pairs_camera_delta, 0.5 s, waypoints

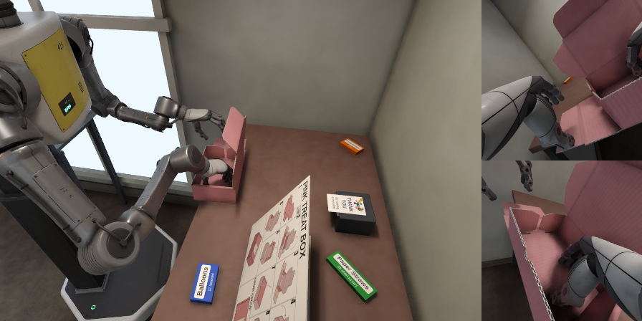R -93 82 1064, -4 67 74, 85 -36 37, 58, tips 13 14 133, 25 88 135, 7 89 134, -11 89 131. L -116 -117 1205, 50 66 56, -86 38 33, 75, tips 11 -5 134, 25 -96 135, 7 -96 135, -12 -96 131. Base. Camera 1551, -1 -76 -65

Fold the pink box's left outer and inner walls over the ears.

R: position x=-2 y=+13 z=+8 rotation rx=-0.2 ry=-0.3 rz=+0.6 grip=+1 thumb thumb_x=+0 thumb_y=+0 thumb_z=+1 index index_x=+0 index_y=+0 index_z=+0 middle middle_x=+0 middle_y=+0 middle_z=+1 ring ring_x=+0 ring_y=+0 ring_z=+0 | L: position x=+36 y=+26 z=+72 rotation rx=+0.1 ry=-4.2 rz=-5.7 grip=-1 thumb thumb_x=+0 thumb_y=+0 thumb_z=+0 index index_x=+0 index_y=+0 index_z=+0 middle middle_x=+0 middle_y=+0 middle_z=+0 ring ring_x=+0 ring_y=+1 ring_z=+0 | base forward=+0 left=+0 turn_left=+0.0
